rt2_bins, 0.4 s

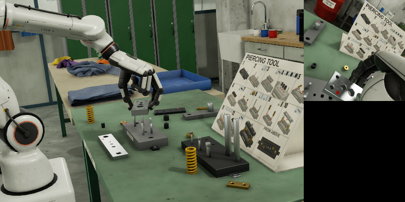R 454 47 138, 0 -2 -100, 93 -36 0, 48, tips 21 31 177, 34 100 178, 9 100 178, -15 61 79, -31 59 72. Base. Camera 128 -1206 469, 27 93 -24, 95 -30 -9

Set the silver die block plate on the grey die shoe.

0 134 155 126 128 128 182 193 128 128 128 128 128 128 128 128 128 128 128 128 128 128 128 128 128 128
